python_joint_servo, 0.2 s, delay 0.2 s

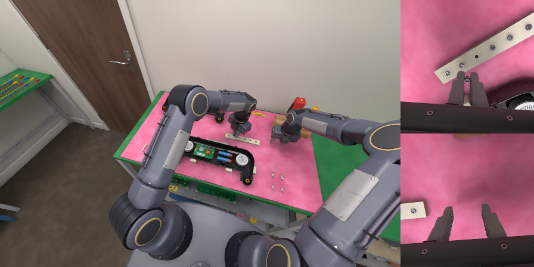R joints 9 47 10 83 -38 47 22, 580 -236 61, 13 0 -99, -2 -100 0, 43. L joints -21 65 4 63 -25 63 1, 569 -22 64, 0 0 -100, -59 -81 0, 8. Torso joints 530. Base. Camera 46 20 716, 58 17 -80, 29 -96 0
right.servo_j([0.159, 0.825, 0.174, 1.443, -0.658, 0.828, 0.385])
right.gripper.move(0.043)
left.servo_j([-0.371, 1.139, 0.075, 1.099, -0.442, 1.094, 0.016])
left.gripper.move(0.008)
torso.move(0.530)
base.move(0.000, 0.000, 0.000)

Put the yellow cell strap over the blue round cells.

right.servo_j([0.023, 0.967, 0.130, 1.259, -0.721, 0.729, 0.500])
left.servo_j([-0.307, 0.892, 0.009, 1.454, -0.422, 0.953, 0.266])
left.gripper.move(0.007)
